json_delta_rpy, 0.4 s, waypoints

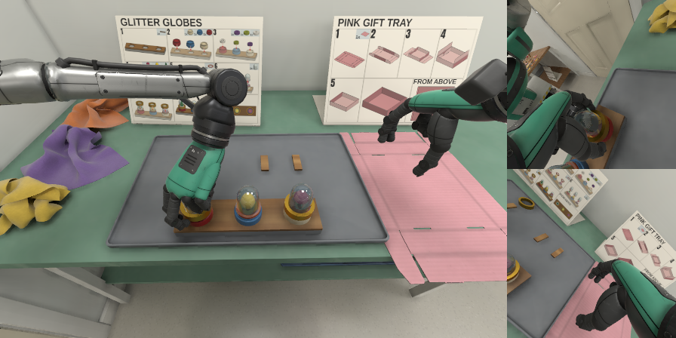R 452 -260 165, 0 0 -100, 98 19 0, 69, tips 15 5 124, 24 89 125, 6 89 126, -10 40 66, -22 40 59. L 407 109 69, 1 -2 -100, 83 -55 2, 60, tips 16 -10 124, 25 -85 125, 6 -85 125, -10 -43 56, -22 -41 51. Base. Head 0 35. Camera 180 0 415, 68 0 -74, 0 -100 0

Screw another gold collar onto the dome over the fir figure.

{"right": {"position": {"x": -0.1, "y": 0.0, "z": 0.0}, "thumb": {"thumb_x": 0.3, "thumb_y": -0.3, "thumb_z": -0.1}, "middle": {"middle_x": 0.0, "middle_y": -0.2, "middle_z": 0.0}, "ring": {"ring_x": 0.0, "ring_y": -0.6, "ring_z": 0.4}, "little": {"little_x": 0.2, "little_y": 0.0, "little_z": 0.0}}, "left": {"position": {"x": 0.1, "y": 0.0, "z": -0.2}, "rotation": {"roll": 0.0, "pitch": 0.0, "yaw": 3.5}, "grip": 0.73, "thumb": {"thumb_x": 0.0, "thumb_y": 5.7, "thumb_z": -0.1}, "index": {"index_x": -1.0, "index_y": -4.0, "index_z": 0.0}, "middle": {"middle_x": 0.0, "middle_y": -3.9, "middle_z": -0.1}, "ring": {"ring_x": 0.1, "ring_y": 3.5, "ring_z": 8.2}, "little": {"little_x": 0.4, "little_y": 1.6, "little_z": 5.6}}, "head": {"pan": -0.1, "tilt": 0.1}}
